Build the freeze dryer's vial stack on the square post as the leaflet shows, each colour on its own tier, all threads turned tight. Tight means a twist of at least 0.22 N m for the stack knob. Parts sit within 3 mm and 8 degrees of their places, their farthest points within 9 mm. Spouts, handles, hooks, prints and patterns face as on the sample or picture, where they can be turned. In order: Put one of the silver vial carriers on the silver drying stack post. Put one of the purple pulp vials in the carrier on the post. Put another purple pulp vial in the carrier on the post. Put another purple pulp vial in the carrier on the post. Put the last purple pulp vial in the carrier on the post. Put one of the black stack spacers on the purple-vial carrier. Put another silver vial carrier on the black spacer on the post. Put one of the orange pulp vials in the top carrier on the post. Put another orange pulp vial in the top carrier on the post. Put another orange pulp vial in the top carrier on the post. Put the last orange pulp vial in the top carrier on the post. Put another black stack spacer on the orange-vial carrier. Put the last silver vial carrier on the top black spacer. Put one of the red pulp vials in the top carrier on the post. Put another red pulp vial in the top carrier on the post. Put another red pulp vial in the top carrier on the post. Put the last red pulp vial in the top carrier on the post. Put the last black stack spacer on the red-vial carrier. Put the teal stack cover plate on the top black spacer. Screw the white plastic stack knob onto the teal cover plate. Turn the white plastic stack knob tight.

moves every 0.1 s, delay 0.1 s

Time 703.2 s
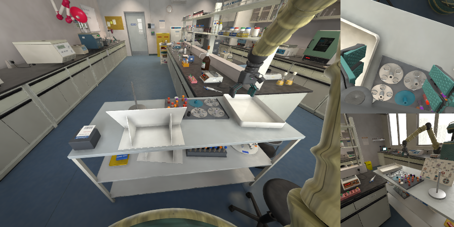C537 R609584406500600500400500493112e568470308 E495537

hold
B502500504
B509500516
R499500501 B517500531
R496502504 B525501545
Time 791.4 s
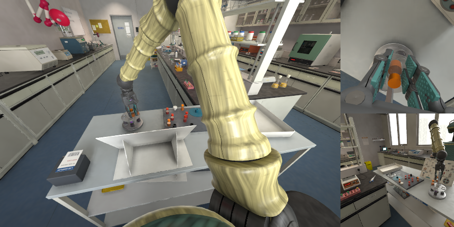C536 R433613408497600507415501447028e509480345 E463536

R494505499
hold
hold
hold
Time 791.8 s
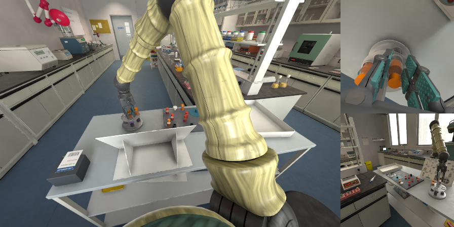C536 R430614408496600507415501447028e505482345 E463536

R500503500500500501500
R500506500499500501500
R500509500
R500509500
R500507499
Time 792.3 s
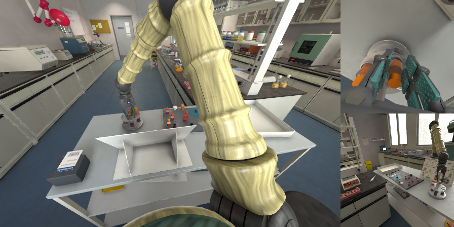C536 R430617408495600506415499447028e505483347 E463536

R500504499500500500513
hold
hold
hold
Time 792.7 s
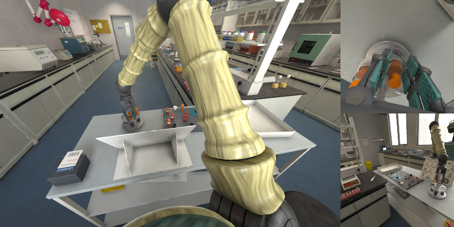C536 R430619408496600506415499447041e504484347 E463536

R500498500
R500493500
R500486500
R502473499500498500500
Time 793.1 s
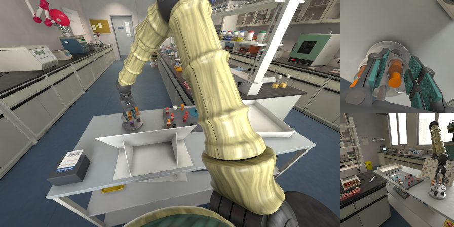C536 R430618408496600506415499447041e505484347 E463536

R506463500499497500500
R514460502499496499500
R522466504498495498500e531490497
R532479506498494498500
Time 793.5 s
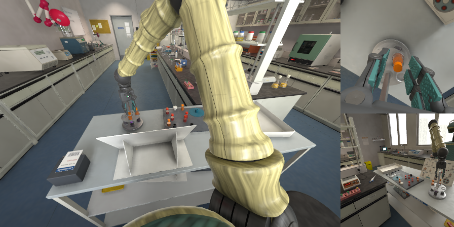C536 R433604408496600505418499443041e512478343 E463536

R541493509498494498500
R544506509498494498500
R545515509498493498500
R544522508498493498500
